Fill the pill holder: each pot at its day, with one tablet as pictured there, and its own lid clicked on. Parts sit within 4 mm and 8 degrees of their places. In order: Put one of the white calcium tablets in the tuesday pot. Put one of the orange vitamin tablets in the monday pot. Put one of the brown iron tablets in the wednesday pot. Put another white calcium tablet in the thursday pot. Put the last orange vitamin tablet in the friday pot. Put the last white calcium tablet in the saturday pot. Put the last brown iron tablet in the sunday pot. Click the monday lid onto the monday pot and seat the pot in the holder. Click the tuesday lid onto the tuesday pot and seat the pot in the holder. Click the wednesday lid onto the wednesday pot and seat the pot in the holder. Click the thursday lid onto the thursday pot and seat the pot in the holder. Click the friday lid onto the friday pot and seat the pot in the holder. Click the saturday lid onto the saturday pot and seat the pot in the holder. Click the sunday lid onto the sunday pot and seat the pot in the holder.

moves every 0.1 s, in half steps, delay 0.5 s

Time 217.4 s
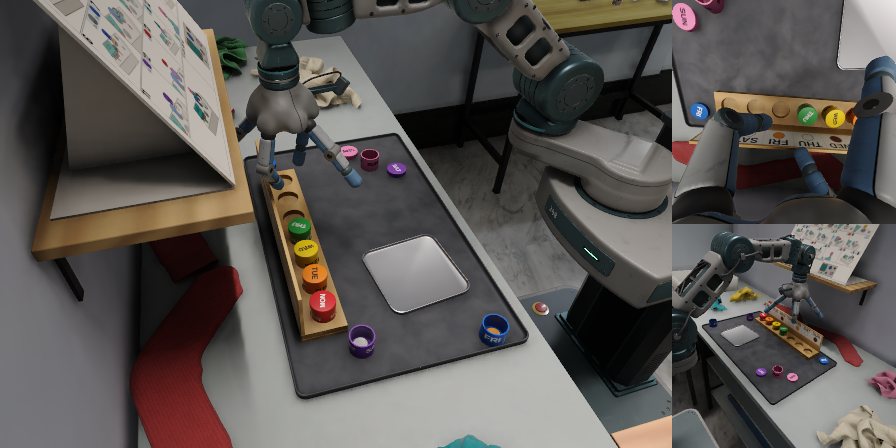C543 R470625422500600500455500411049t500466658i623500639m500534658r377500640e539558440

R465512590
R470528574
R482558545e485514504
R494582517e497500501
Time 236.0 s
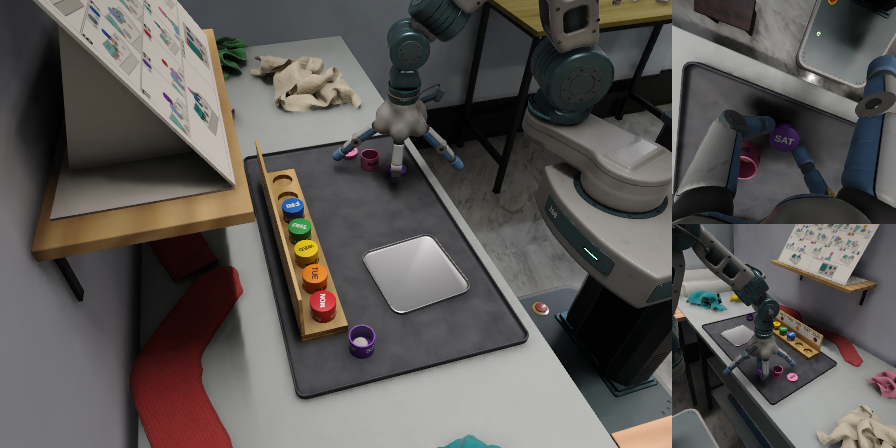C543 R522655460500600500486500401039t500472658i624500638m500529657r376500638e574540460

R500448500500496500500t500523487m500465478r507500506
R500432500500494500500i493500505m500464478r507500505
R498412499500492500500t500522489i493500505r507500505
R500402496499490497500i493500505r507500505
R496412480499488497500i493500505r507500505
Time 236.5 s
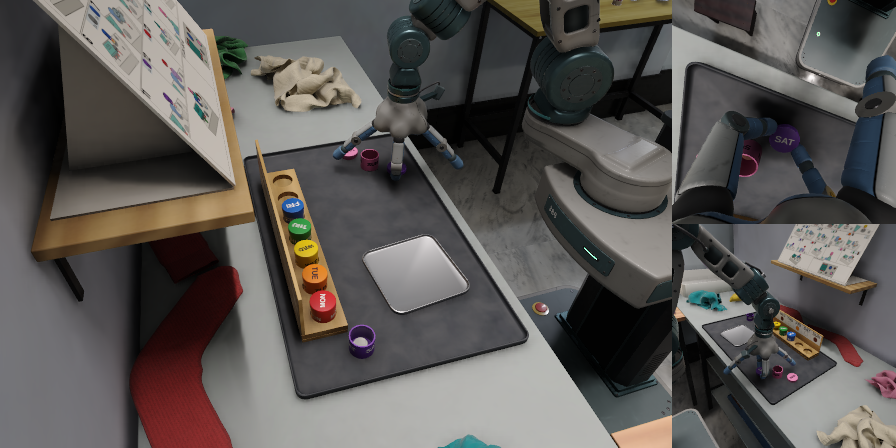C543 R522653460500600500486500401033t500475657i622500640m500527657r378500639e575539460

R492434458500488500500i493500505r507500505
R484464428500490500500i493500504r507500504
R480486405501490498500i493500504r507500504
R476500395501488498500i493500504r508500504
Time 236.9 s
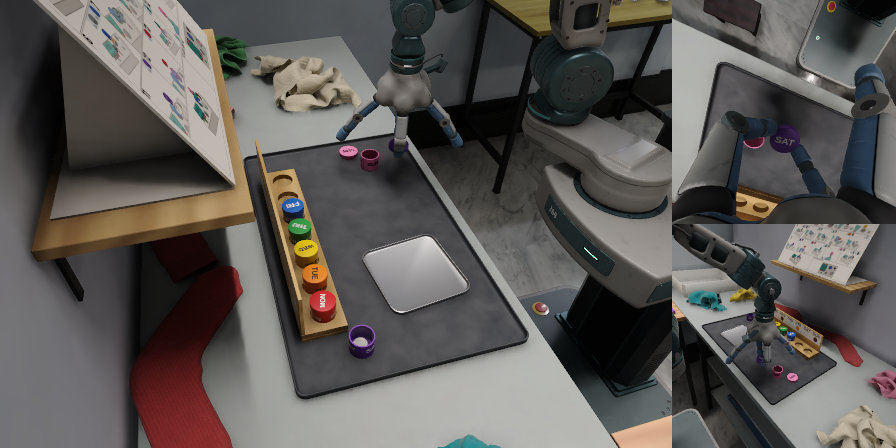C543 R522637460499600500490500400032t500476656i613500646m500526657r386500646e584537460

R476502395500488500500i493500504r507500504e460504473
R479500394498488499500
R478500395497488501500
R477500393499488502500
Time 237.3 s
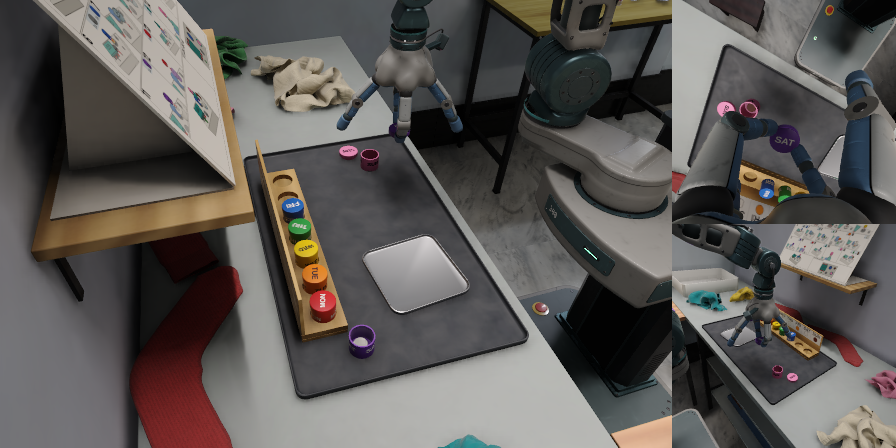C543 R520625449500600500498500400032t500476656i605500652m500526657r394500651e588536458

R479500394500488500500
R478500395498488499500
R478500395498490499500
R478500395499492502500
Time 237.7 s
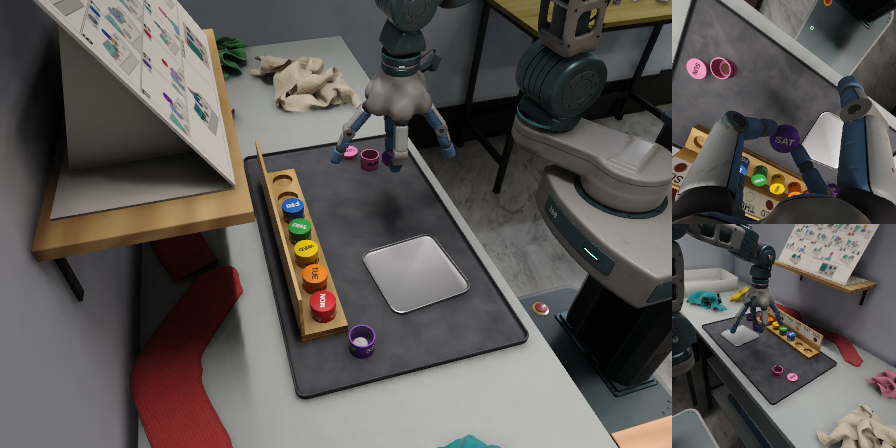C543 R515625426500600500507500400032t500476656i598500656m500526657r401500655e580537451

R478500395499492502500
R478500395
R478500395
R478500395
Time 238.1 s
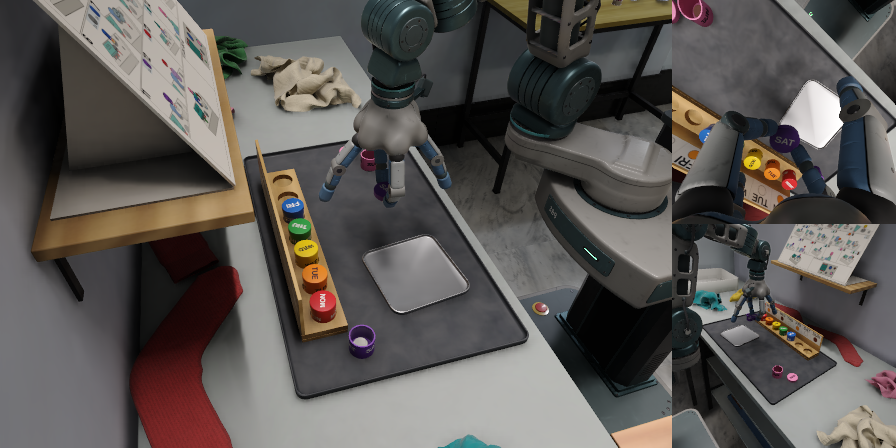C543 R510625404501600500516500401032t500476656i598500656m500526657r402500656e570538440

R478502395
R478506400
R481514408
R487544440
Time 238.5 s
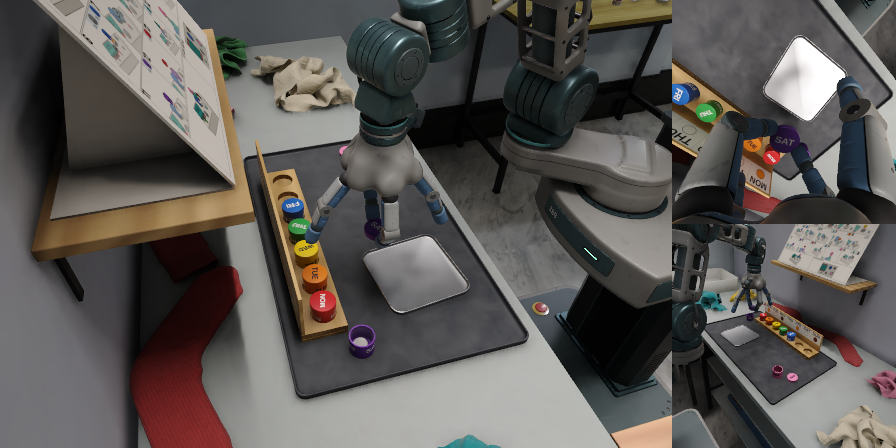C543 R506625381500600500520500402032t500476656i598500656m500526657r402500656e561541426

R495572473
R499572497
R499554502e489518499
R500532500
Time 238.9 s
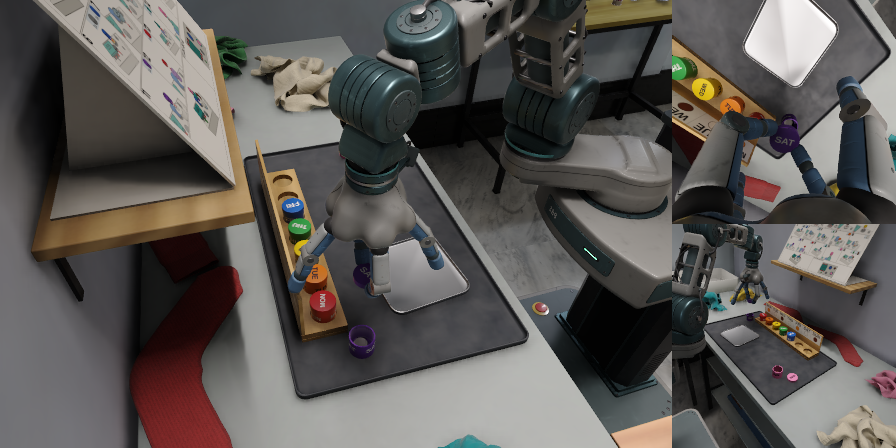C543 R501626359501600500520500402032t500476656i598500656m500526657r402500656e553546410

R499516502
hold
hold
hold
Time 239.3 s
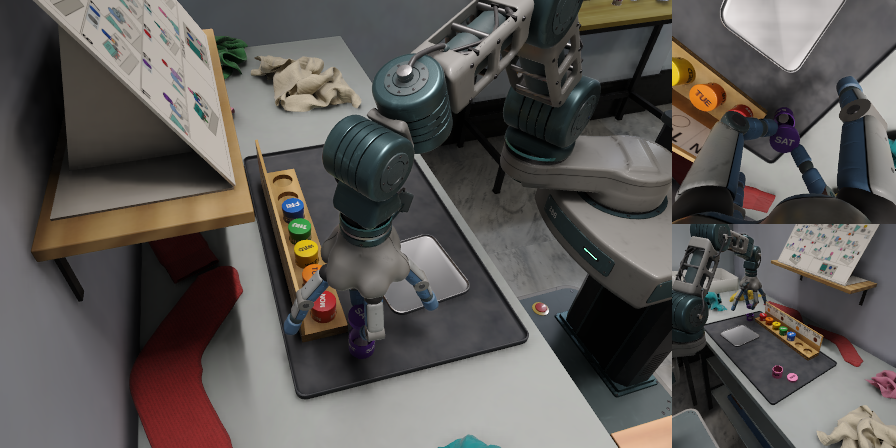C543 R500639354500600500520500402032t500476656i597500656m500526657r402500656e549551402

Rt500521490m500464477r501500500
R502502501
R502510501
R499518502
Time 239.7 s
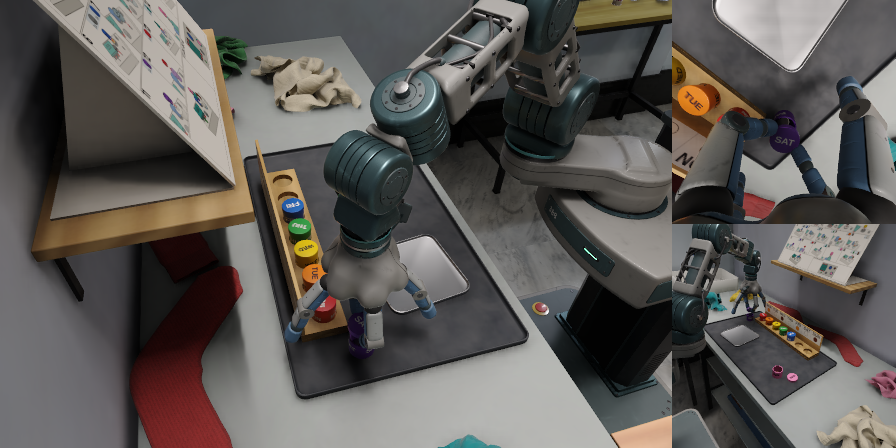C543 R500642354500600500520500402032t500476656i597500656m500526657r402500656e548553402

R499522502
R500520500
R502516501
R500512500
R500512500
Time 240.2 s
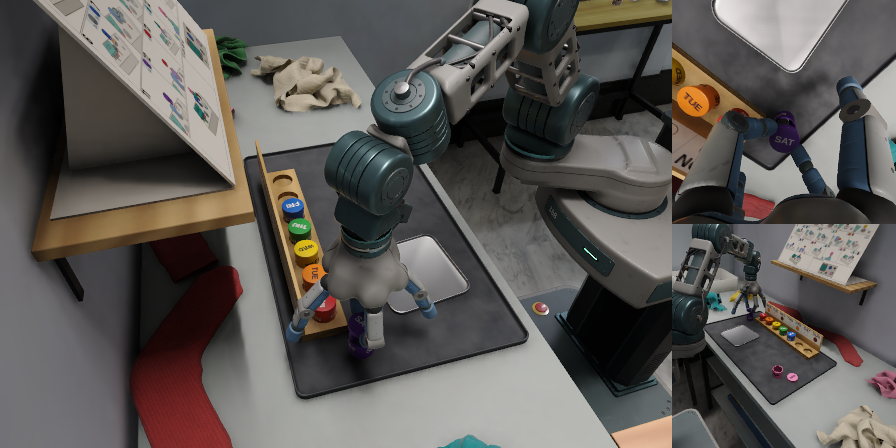C543 R500643354500600500520500402032t500475656i597500656m500526657r403500656e548553402

R500516500
R500522500
R500530500
R500532500t500523488m500466480
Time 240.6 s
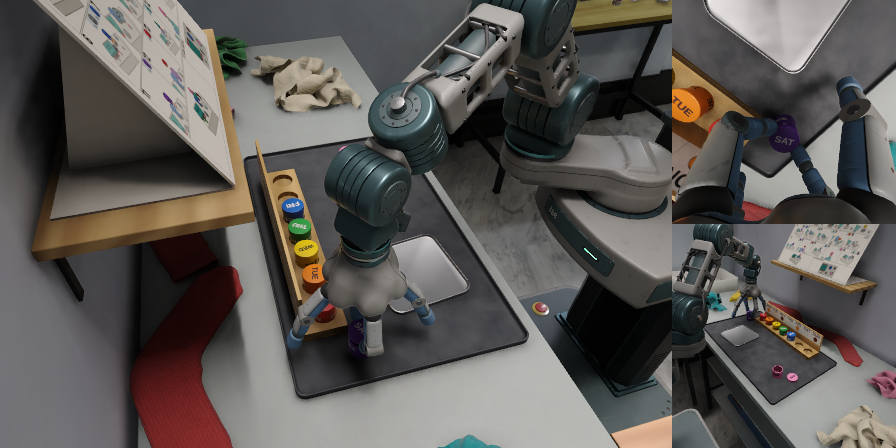C543 R500647354500600500520500402032t500475656i597500656m500526657r403500656e547554401

R500530500
R499530502
R500528500
R500516500
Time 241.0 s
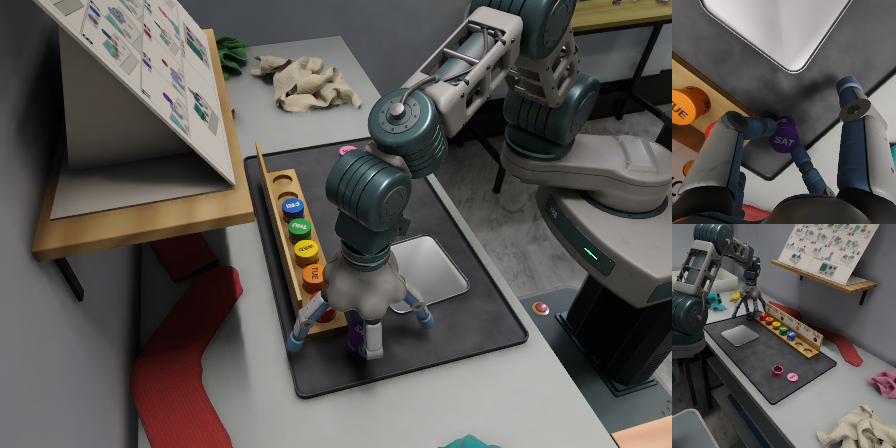C543 R500649354500600499520500402032t500475657i597500656m500526656r403500656e546554401

R500500500
R500484500
R500468500
R500460500
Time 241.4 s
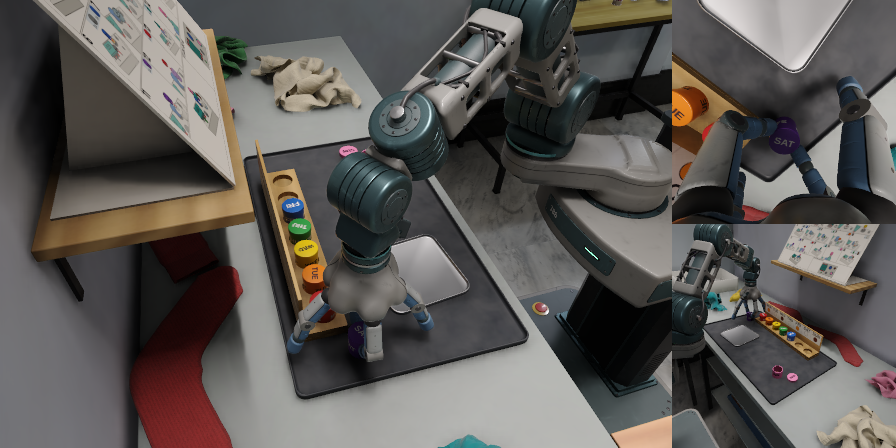C543 R500650354499600499520499402032t500474656i597500656m500526656r403500656e546555401

R500466500
R500476500
R500486500
hold
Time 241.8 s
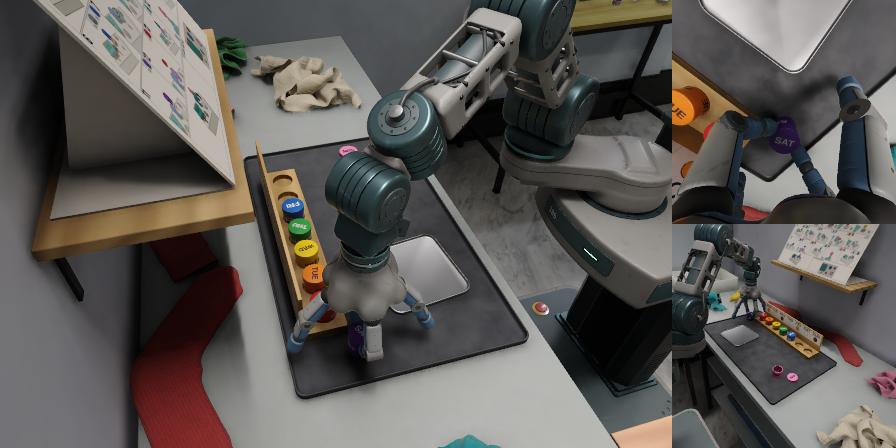C543 R500649354500600500520500402032t500475656i597500656m500526656r403500656e546554401

R500498500
hold
hold
hold
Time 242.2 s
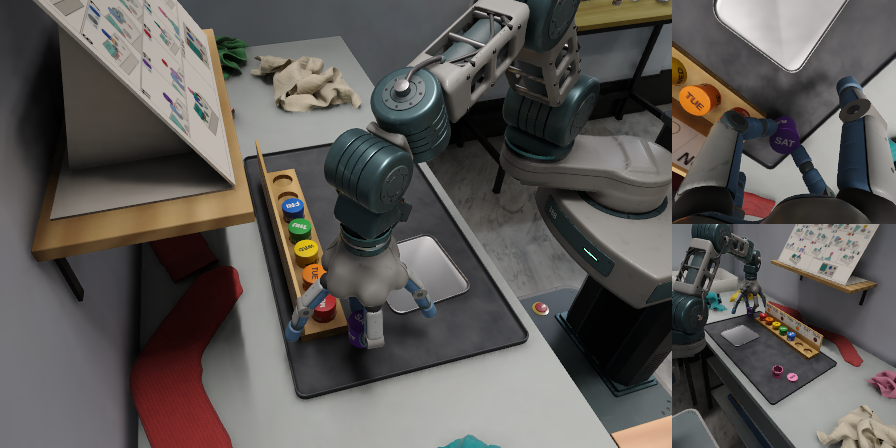C543 R500642354500600500520500402032t500475656i597500656m500526656r403500656e548552402

R499490502m500464479
R496476504
R479466516
R461466534
R447474558
R442482576
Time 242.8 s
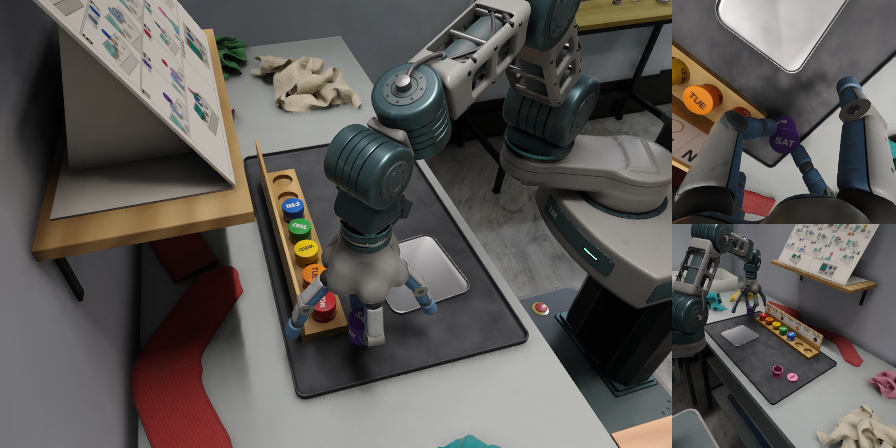C543 R500641354500600500520500402032t500475656i597500656m500526656r403500656e548552402

R450490589500502500500
R458496595500506500500
R466498601500510500500
R471498604502514501500
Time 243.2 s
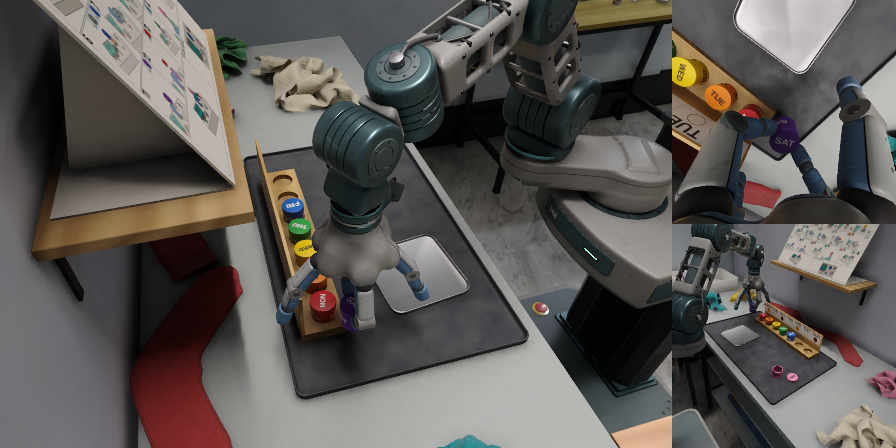C543 R496635357500600500520500402032t500475656i597500656m500526656r403500656e547551405

R476498604502516501500
R476500602500516500500e497500556
R476502604500516500500e495504555
R474500603500516500500
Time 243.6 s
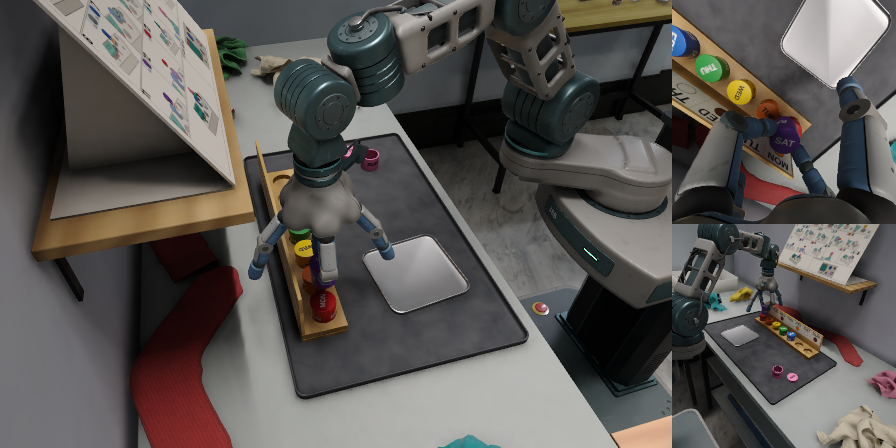C543 R485632375500600500518500402032t500475656i597500656m500526656r403500656e544551414

R470500601500516500500
R468502600502514501500
R467508598502514501500
R468512587500514500500
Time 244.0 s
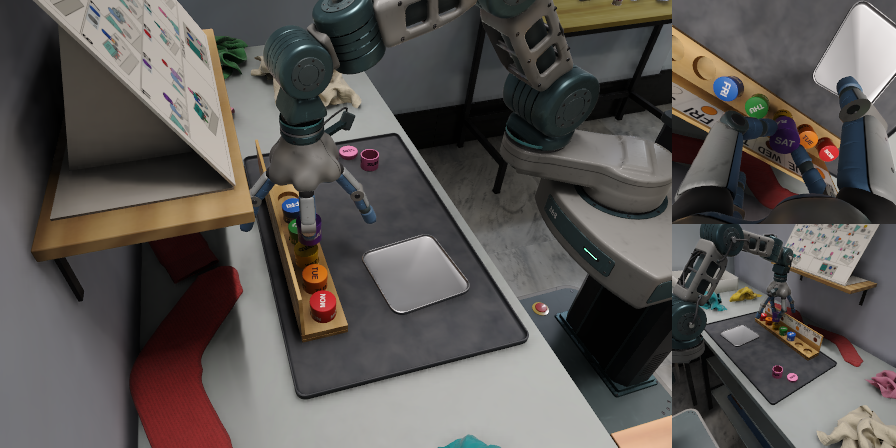C543 R479632397500600500507500400032t500475656i597500656m500526656r403500656e544550425

R474518565500510500500
R483520543502506501500
R492516521
R496510507
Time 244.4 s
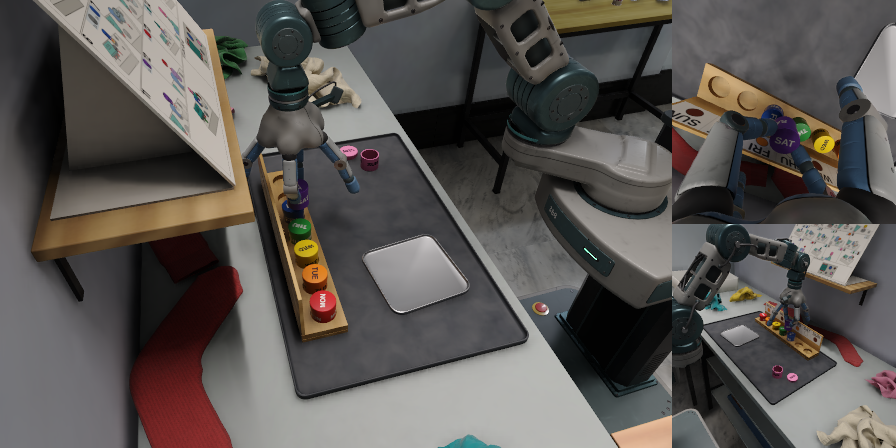C543 R473632419500600500496500400032t500475656i597500656m500526656r403500656e541551435

hold
hold
hold
hold
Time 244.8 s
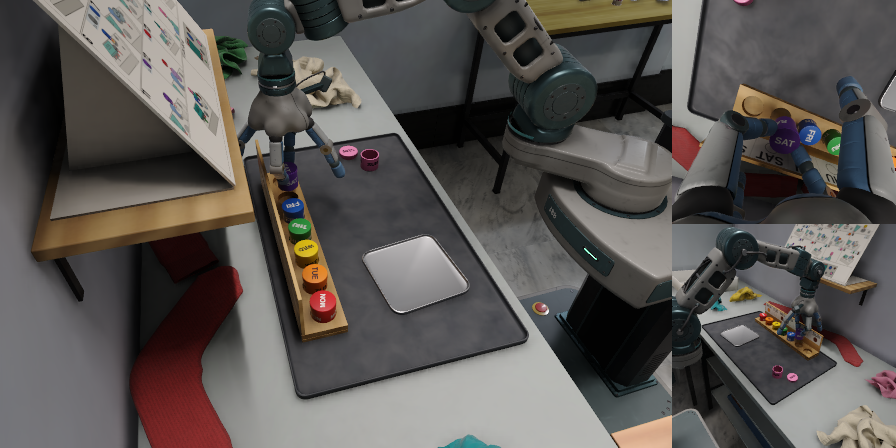C543 R467636434500600500489500401032t500475656i597500656m500526656r403500656e537554441

R501508498
R501518498
R501526498t500522490m500464478
R500526500498500499500
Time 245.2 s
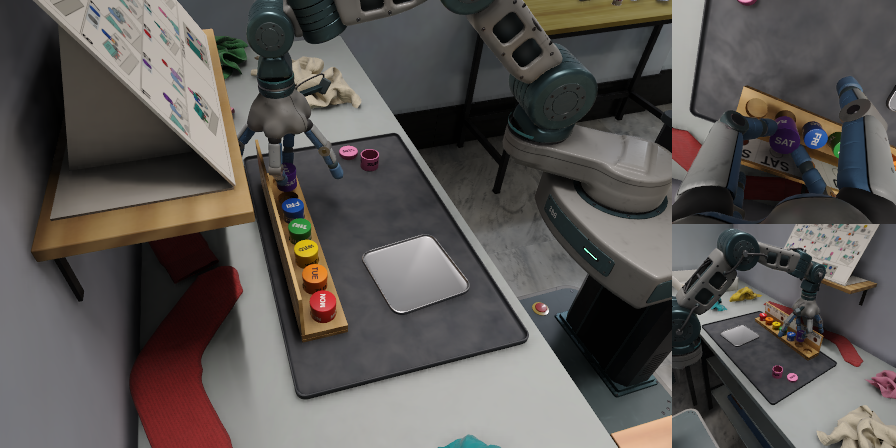C543 R467637435500600500488500401032t500475656i597500656m500526656r403500656e537555441

R500524500
R500520500
R500518500
R500516500
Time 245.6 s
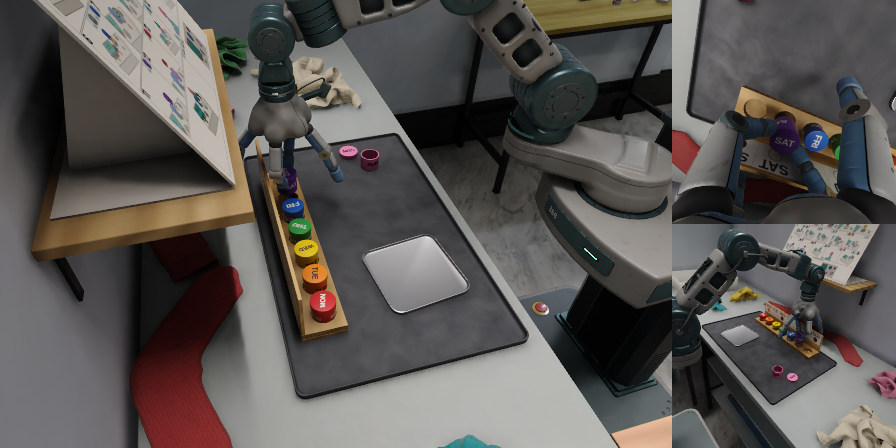C543 R467639435500600501488501401032t500475656i597500656m500526656r403500656e537555441

R500514500
R500512500
hold
hold
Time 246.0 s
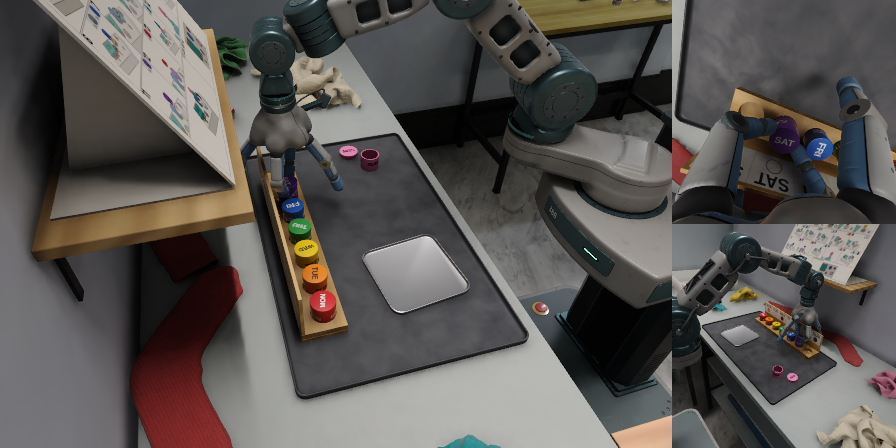C543 R467644434500600500488500401032t500475657i597500656m500526656r403500656e535557441

R500502500t500517492m500472485
R500500500500502500500t500506498m500490496
Rt500499500m500501500
Rt500497500m500503500
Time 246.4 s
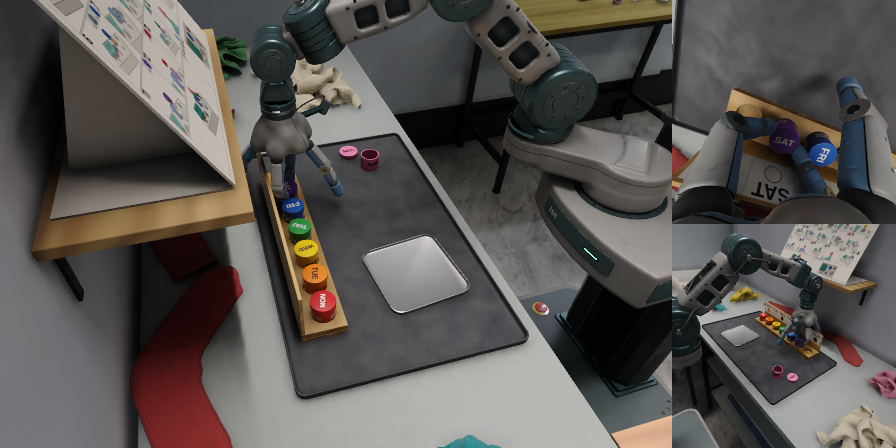C543 R467647434500600500488500401032t500475657i597500656m500526656r403500656e534557441

Rt500496500m500504500
hold
R502500501
R502496501m500502500
R499482502m500501500
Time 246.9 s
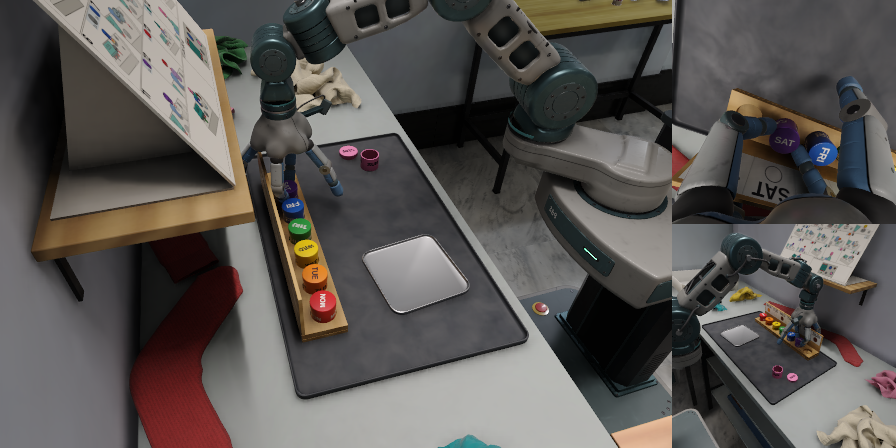C543 R467647435500600500488500401036t500473657i597500656m500528657r403500656e535557441

R499464506t500498500i513500493m500501500r487500493
R497452534i518500489r482500490
R496450567i518500488r482500489
R504464596500506500500t500499500i514500490m500501500r486500490
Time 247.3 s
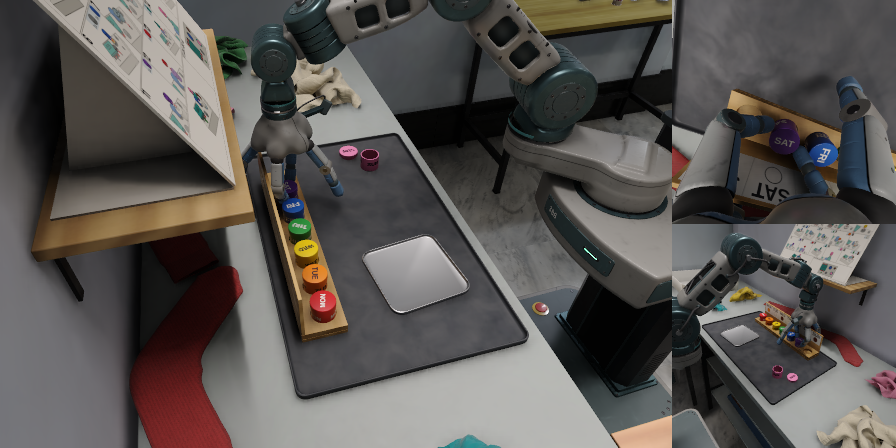C543 R467647435500600500488500401042t500470657i597500656m500531657r403500656e535557441

R515482605500510500500i510500492r490500492
R534494604501514498500i507500494m500501501r493500494e530492557
R552498597501518498500r495500496
R573500583500520500500i502500498
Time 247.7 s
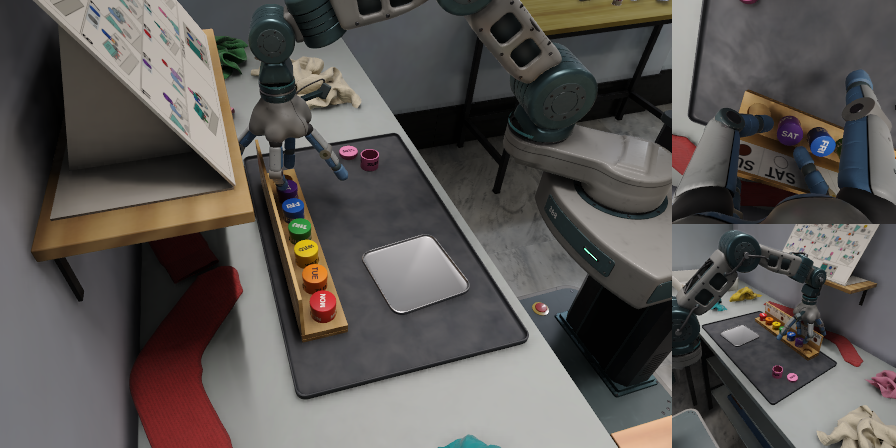C543 R467639439500600500488500401045t500468657i610500649m500532657r390500649e536556443

R588504566500520500500
R595514547500520500500i501500499
R591524533500520500500
R566534519501514498500
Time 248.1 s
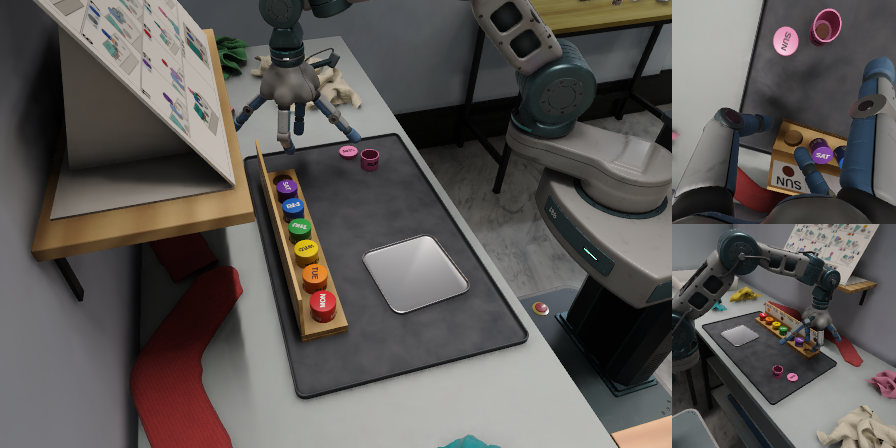C543 R471636461500600500480500402047t500467657i622500640m500533657r379500640e540554453

R537538507501508498500
R514528503
R504514502
R500506500
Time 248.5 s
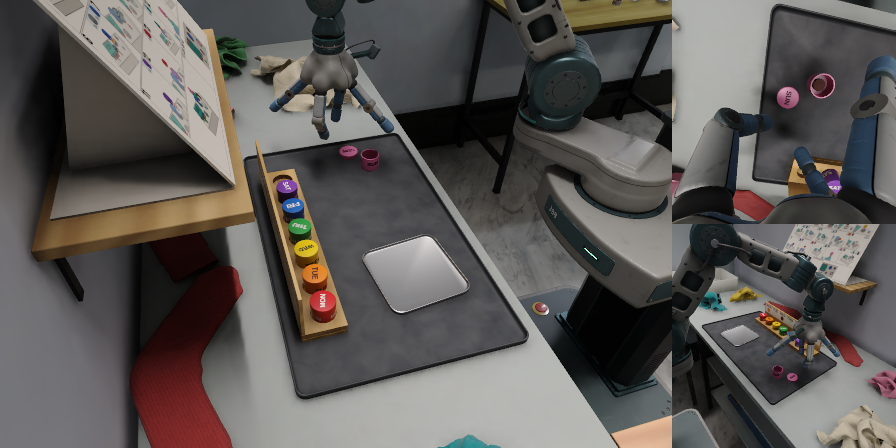C543 R490638474499600500465500406047t500467657i623500639m500533658r376500638e554547462

hold
hold
hold
R500514500
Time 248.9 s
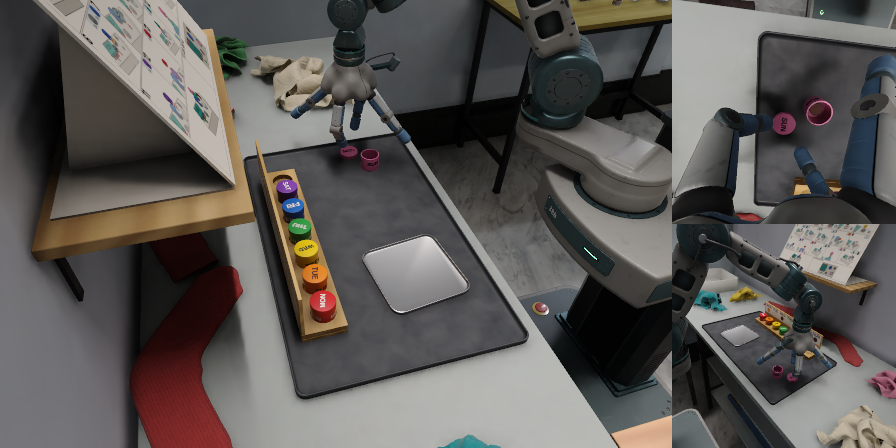C543 R497644476500600500460500408047t500467657i624500638m500533658r376500638e560545463

R500530500
R500542500
R500544500
R500534500
R500518500
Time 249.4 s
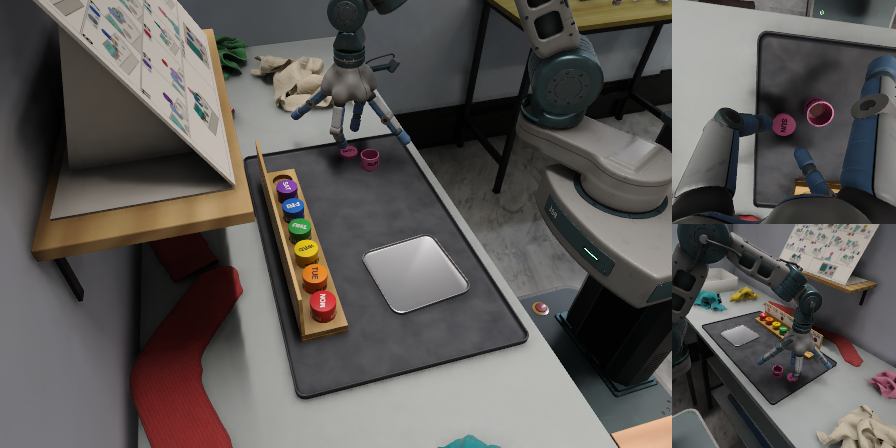C543 R497645476500600500460500408047t500467657i624500638m500533658r376500638e559545464

hold
hold
hold
R500502500t500504501m500494500
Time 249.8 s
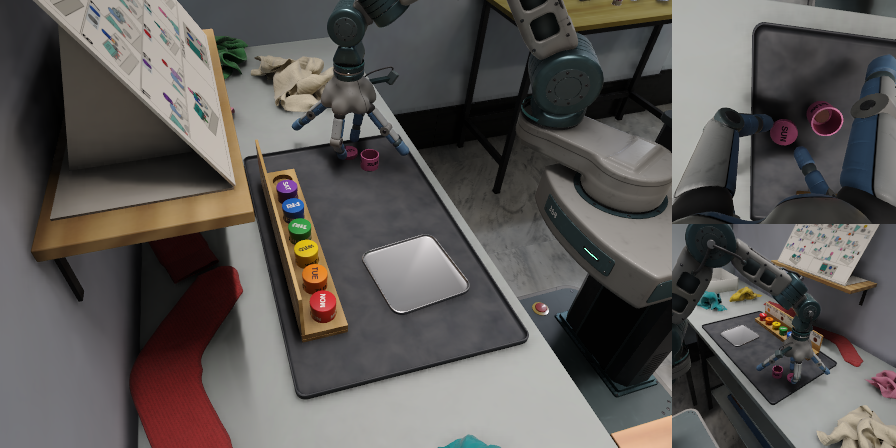C543 R497652476500600500460500408047t500467657i624500638m500533658r376500638e556547464

hold
Rt500505500m500494500
Rt500506500m500494500
Rt500506500m500494500
R500498500t500509496i499500501m500486494r501500501
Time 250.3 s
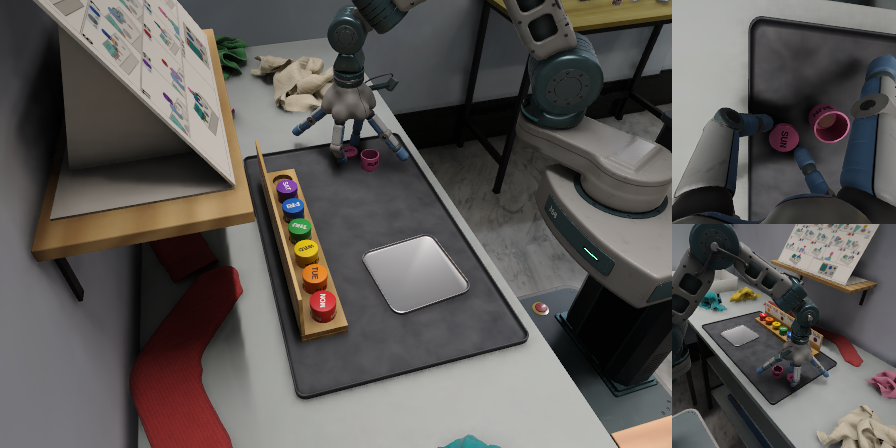C543 R497655476500600500460500408047t500467657i624500638m500533658r376500638e555548464

R500488500t500517491i496500504m500473485r504500504
R500474500t500524486i493500506m500462476r507500506
R504452496i493500506m500464477r507500506
R512438490i493500506m500463477r507500506
R531442473t500523488i493500505r507500505
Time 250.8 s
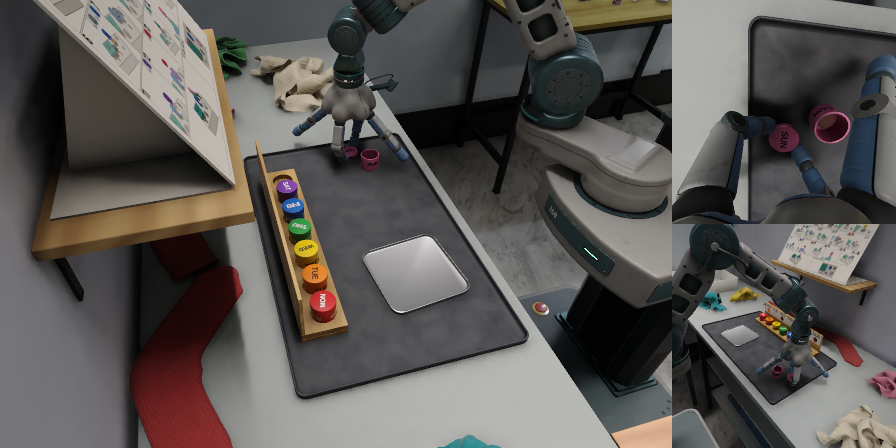C543 R497655476500600500460500408036t500473659i624500638m500527659r376500638e555548464

R547460459i494500505r506500505
R548484457
R536502468i494500504r506500504
R520510483i498500502r502500502
